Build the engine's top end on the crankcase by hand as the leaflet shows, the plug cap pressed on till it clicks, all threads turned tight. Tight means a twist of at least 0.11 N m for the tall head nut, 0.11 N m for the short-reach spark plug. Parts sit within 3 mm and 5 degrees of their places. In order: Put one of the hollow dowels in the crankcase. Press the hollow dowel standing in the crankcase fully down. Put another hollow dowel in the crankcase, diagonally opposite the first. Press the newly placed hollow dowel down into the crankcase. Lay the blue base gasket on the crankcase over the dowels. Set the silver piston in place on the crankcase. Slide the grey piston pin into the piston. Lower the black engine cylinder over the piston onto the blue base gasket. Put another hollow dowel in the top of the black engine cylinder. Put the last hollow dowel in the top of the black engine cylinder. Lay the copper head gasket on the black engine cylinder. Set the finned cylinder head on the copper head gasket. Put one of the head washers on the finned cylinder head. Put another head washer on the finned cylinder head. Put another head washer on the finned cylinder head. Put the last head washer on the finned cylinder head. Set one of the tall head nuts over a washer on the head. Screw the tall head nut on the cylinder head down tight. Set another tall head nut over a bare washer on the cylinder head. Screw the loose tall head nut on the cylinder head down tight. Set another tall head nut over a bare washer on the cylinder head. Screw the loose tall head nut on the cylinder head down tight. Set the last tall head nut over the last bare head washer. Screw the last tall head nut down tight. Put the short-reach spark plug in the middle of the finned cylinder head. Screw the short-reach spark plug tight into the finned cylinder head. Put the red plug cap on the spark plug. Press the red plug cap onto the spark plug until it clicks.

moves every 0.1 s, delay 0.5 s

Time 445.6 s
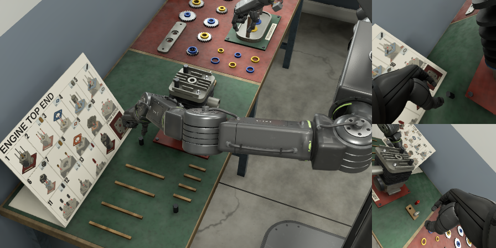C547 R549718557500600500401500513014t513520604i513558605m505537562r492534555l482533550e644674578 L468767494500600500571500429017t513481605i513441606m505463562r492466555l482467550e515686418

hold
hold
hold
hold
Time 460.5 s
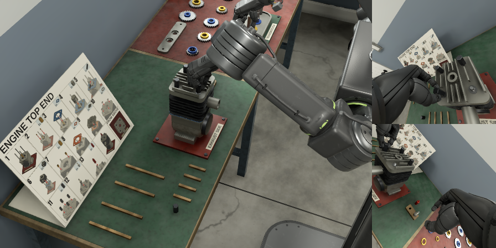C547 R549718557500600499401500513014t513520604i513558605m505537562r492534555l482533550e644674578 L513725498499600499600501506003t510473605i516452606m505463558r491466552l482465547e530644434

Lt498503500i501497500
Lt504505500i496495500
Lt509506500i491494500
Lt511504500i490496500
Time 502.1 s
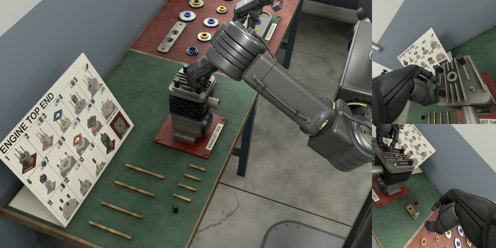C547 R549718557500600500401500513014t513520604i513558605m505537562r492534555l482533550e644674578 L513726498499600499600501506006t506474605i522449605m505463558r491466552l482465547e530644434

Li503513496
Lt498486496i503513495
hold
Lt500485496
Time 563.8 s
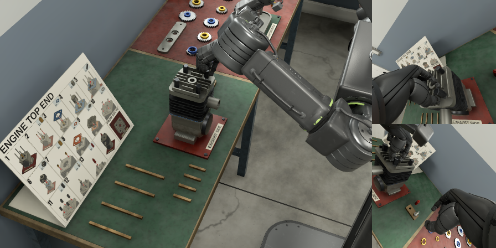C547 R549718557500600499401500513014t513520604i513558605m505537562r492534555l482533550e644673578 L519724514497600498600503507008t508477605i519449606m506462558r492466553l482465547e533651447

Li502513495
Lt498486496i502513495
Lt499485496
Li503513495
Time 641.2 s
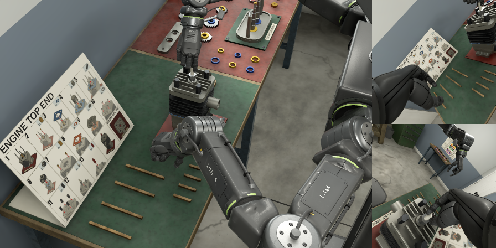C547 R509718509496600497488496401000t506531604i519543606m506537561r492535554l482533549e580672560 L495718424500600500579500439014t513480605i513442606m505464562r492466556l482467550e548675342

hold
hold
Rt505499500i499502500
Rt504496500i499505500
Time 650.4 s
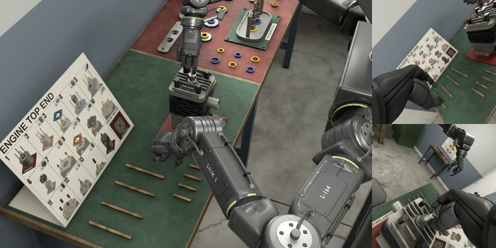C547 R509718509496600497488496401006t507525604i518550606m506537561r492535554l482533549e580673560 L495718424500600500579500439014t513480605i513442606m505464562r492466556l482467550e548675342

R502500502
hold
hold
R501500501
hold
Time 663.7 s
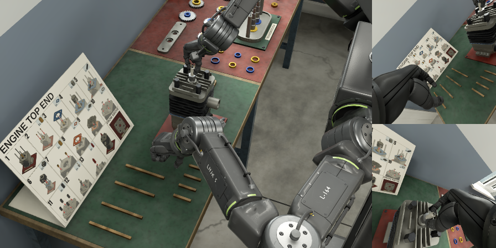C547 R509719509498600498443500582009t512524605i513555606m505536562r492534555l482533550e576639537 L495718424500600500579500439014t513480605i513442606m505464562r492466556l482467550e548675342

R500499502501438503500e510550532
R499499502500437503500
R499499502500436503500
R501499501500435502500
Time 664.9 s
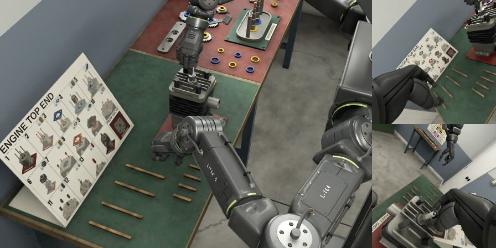C547 R509719510497600500472499404009t512524605i513555606m505537562r492534556l482533550e582673562 L495718424500600500579500439014t513480605i513442606m505464562r492466556l482467550e548675342

hold
Rt500504500i500495500
Rt500505500i500494500
Rt500505500i500493500
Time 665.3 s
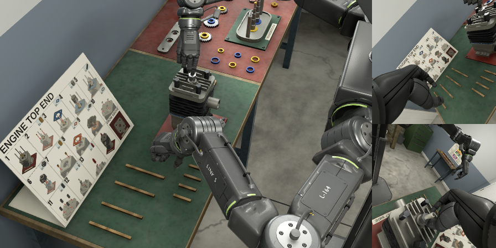C547 R509719509497600498500498400009t512524605i513555606m505537562r492534556l482533550e577675558 L495718424500600500579500439014t513480605i513442606m505464562r492466556l482467550e548675342

Rt500505500i501493500
Rt500500499i501493499
Rt500506498i501492497
Rt501513495i502487494m500500497r500500498l500500498
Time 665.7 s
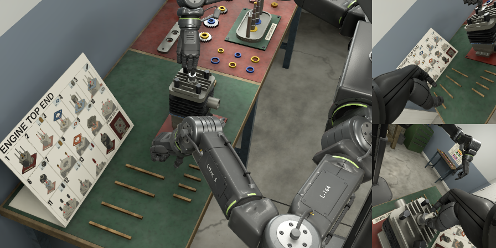C547 R509719509497600498500498400006t513526605i513553606m505537562r492534556l482533550e577675558 L495718424500600500579500439014t513480605i513442606m505464562r492466556l482467550e548675342

Rt502520493i503482491l501500498
R501499501500503500500r500500497l501500498
R501499501499516500500t502518493m500500497l501500498e510494508
R502499501499531500500r500500498
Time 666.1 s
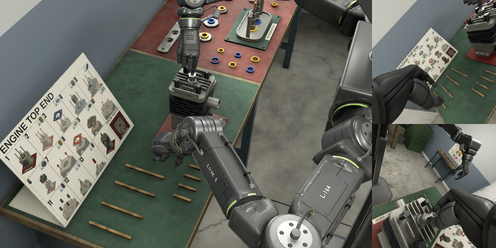C547 R509719509497600498500498400002t512528605i513548607m505537562r492534556l482533550e577674558 L495718424500600500579500439014t513480605i513442606m505464562r492466556l482467550e548675342

R502499501499542500500t503512496i497488495m500500497r500500498l500500498
R502499500498546500500t505513496i497486494m500500497r500500498l500500498
R501498500498547500500t507515495i499484493r500500498e522473511
R501498501497548500500t508517493i504482492m500500498r500500498l500501498
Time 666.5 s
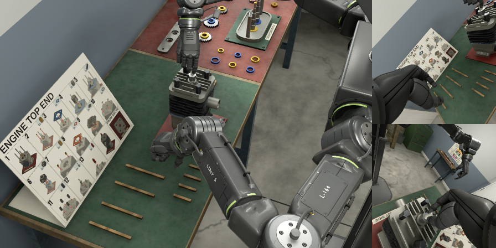C547 R509719509497600498498498400000t512530604i518546606m505537559r492533553l483533548e577675558 L495718424500600500579500439014t513480605i513442606m505464562r492466556l482467550e548675342

R501499501497548499500m500500498r500501498
R502499501497548500500e508452488
R502499500498548499500t504517493m500501498r500501499l500501499e502456483
R503498500498548499500e497468483
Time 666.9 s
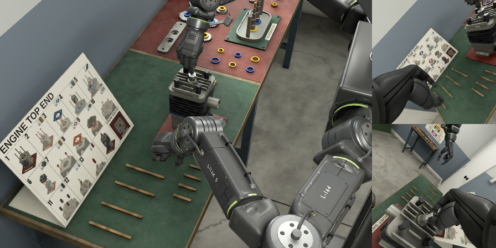C547 R509719509497600499455498411000t510530604i513547606m505537556r492533551l482533545e584670563 L495718424500600500579500439014t513480605i513442606m505464562r492466556l482467550e548675342

R502498500498549499500
R501498500498549500500r500501499l500501499
R501498500498550501500
R502498500498550501500e479489475
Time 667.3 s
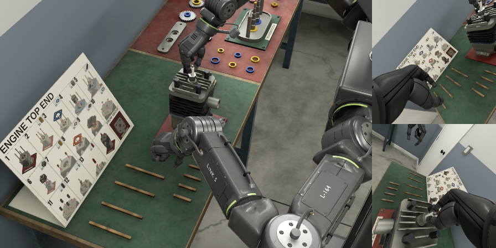C547 R509719510497600499415497447000t513530604i513547605m505537553r492534549l482534544e589658564 L495718424500600500579500439014t513480605i513442606m505464562r492466556l482467550e548675342

R501498500499550500500
R501498499499549499500e475489466
R501498499499549499500e474489462
R502498499499549499500e475488458
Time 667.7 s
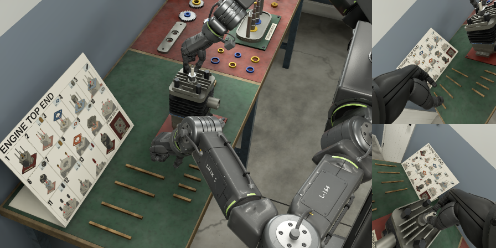C547 R509719510498600498400498499000t512530604i513548606m505538552r492535548l482535543e588649558 L495718424500600500579500439014t513480605i513442606m505464562r492466556l482467550e548675342

R502498499499549499500e476490457
R502498499499546499500e479489456
R502498499499533499500
hold
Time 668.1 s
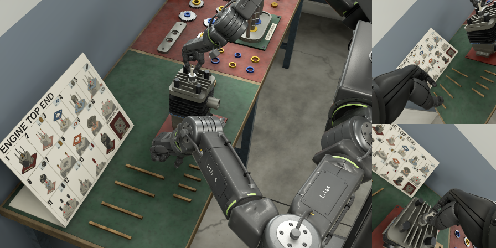C547 R509719510497600497414499552000t512530604i513547606m505538552r492535547l482535542e581645550 L495718424500600500579500439014t513480605i513442606m505464562r492466556l482467550e548675342

hold
hold
hold
Rt505516494i503483493r499501500
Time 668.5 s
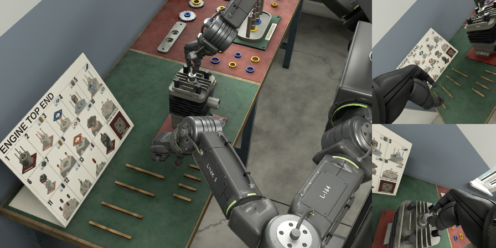C547 R509719510497600498452500588000t512530604i513547606m505538552r492535547l482535542e574642537 L495718424500600500579500439014t513480605i513442606m505464562r492466556l482467550e548675342

Rt503508498i502492497
Rt500499500i499500500r500499500
Ri498501500r501499500
Rt500498500i499501500
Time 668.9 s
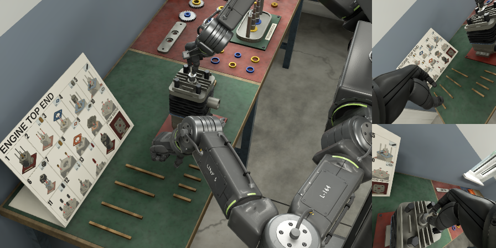C547 R509719510497600498461501592000t512530604i513547606m505538552r492535547l482535542e572641532 L495718424500600500579500439014t513480605i513442606m505464562r492466556l482467550e548675342

Rt500498500i499501499
Rt500496500i499502499
Rt500497500i499503499
hold
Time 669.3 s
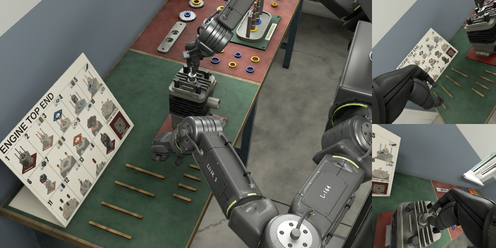C547 R509719510497600498461501592002t512529604i514549606m505538552r492535547l482535542e572641532 L495718424500600500579500439014t513480605i513442606m505464562r492466556l482467550e548675342

Ri499502500m500500502r500500502l500499501
Ri500501500m500497504r499499503l500499503
R501500501501488500500m500499504l500498505
R501500501501470501500m500500506r500499505e513495516
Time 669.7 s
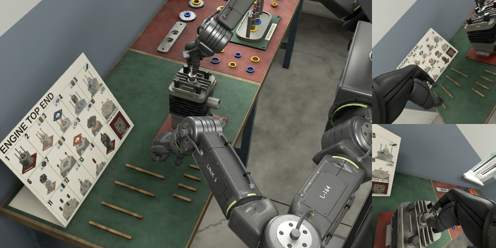C547 R509719509497600498461501592005t512527604i513551606m505538552r492535547l482535542e572641532 L495718424500600500579500439014t513480605i513442606m505464562r492466556l482467550e548675342

R502499501501453501500m500500505
R502499501502444501500m500500504r500500503l501500501e526507544
R503499501502440502500r500500502l501500503
R502500501502439502500m500500502
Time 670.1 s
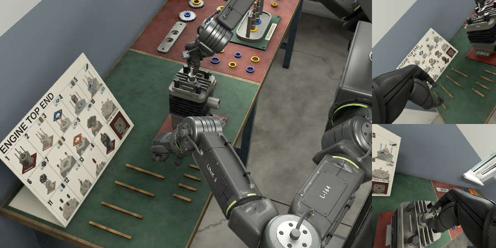C547 R509719509497600497461501592008t512525604i513554605m505537554r492535549l482534544e572641532 L495718424500600500579500439014t513480605i513442606m505464562r492466556l482467550e548675342

R502499500502439502500r500500501e527524546
R502499500502439502500
R502499501501440502500
R501499502501441503500
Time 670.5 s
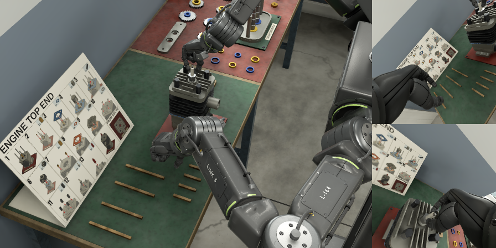C547 R509719509498600498421500562007t512525604i513554605m506536560r492534554l482533548e578640540 L495718424500600500579500439014t513480605i513442606m505464562r492466556l482467550e548675342

R500498502501441503500
R499499501500441503500
R499499501500440502500
R500499501500439502500
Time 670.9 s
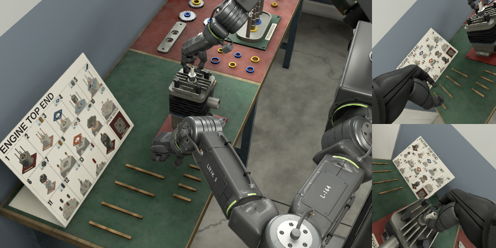C547 R509719509499600499400499506007t512525604i513554605m506536562r492534555l482533550e586646555 L495718424500600500579500439014t513480605i513442606m505464562r492466556l482467550e548675342

R501499500500438502500e473540489
R502499499500437502500e467524478
R503499498500448502500
R502498498499467502500
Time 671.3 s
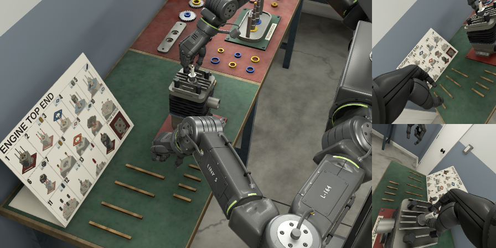C547 R509719510498600500423498436007t512525604i513554605m506536562r492534555l482533550e589657563 L495718424500600500579500439014t513480605i513442606m505464562r492466556l482467550e548675342

R502498499500484501500
hold
R502499500
hold
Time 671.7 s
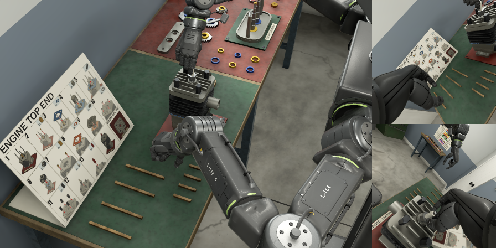C547 R509719510497600499481498402007t512525604i513554605m506536562r492534555l482533550e582671562 L495718424500600500579500439014t513480605i513442606m505464562r492466556l482467550e548675342

hold
Rt501501500i500498500
Rt500503500i500496500
R502499501i500496500
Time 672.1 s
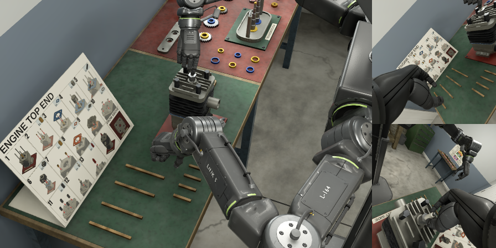C547 R509719509496600498502498400007t512525604i513554605m506536562r492534555l482533550e577673558 L495718424500600500579500439014t513480605i513442606m505464562r492466556l482467550e548675342

Rt500503500i500495500
Rt500503500i500495500
Rt501501500i501495500
Rt501502500i501497499
R501500501t501509497i501491496m500500499r500500499l500500499
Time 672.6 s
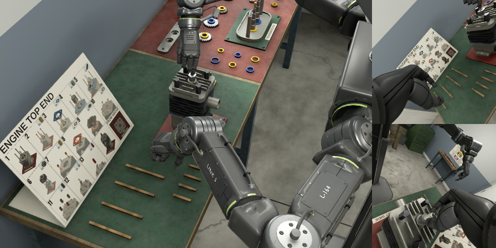C547 R509719509496600498502498400006t512526604i513553605m506536562r492534555l482533550e577673557 L495718424500600500579500439014t513480605i513442606m505464562r492466556l482467550e548675342

Rt502516494i503485493m500500497r500500497l500500498
Rt502517494i503484493
Ri503483493m500500497l501500498
Rm500500497r500500498l501500498
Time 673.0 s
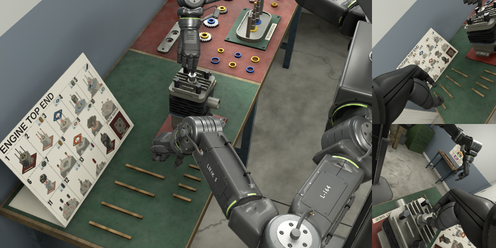C547 R509718509496600498502498400002t512528604i513548606m506536562r492534555l482533550e577673557 L495718424500600500579500439014t513480605i513442606m505464562r492466556l482467550e548675342

R502499501500503500500t502516494r500500498
R501499501499515500500m500500497r500500498l500500498
R501499501499530500500
R502499501498541500500i503484493m500500497r500500498l500500498e525487519
R502499501498547500500
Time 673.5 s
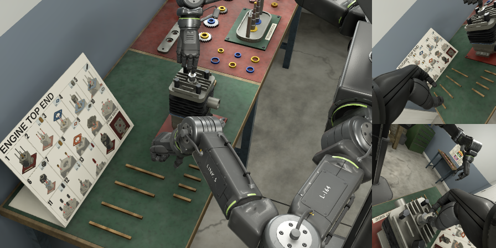C547 R509719509496600498502498400000t513530604i514547605m506536559r492534552l482533548e577673557 L495718424500600500579500439014t513480605i513442606m505464562r492466556l482467550e548675342

R502499501497548499500e525471512
R501499500497549499500t504516494m500501499r499501499l500501499
R501499500497549500500
R502499501497549500500
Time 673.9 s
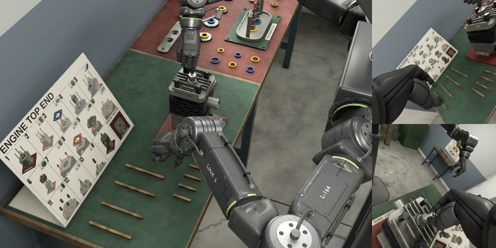C547 R509719509497600498488498401000t512529604i514547605m506536556r492533550l483533546e580672560 L495718424500600500579500439014t513480605i513442606m505464562r492466556l482467550e548675342

R503499500497548500500e504462486
R503499500498548499500t506516494r500501499l500501499e498475486
R502499500498549499500
R501499501498549500500
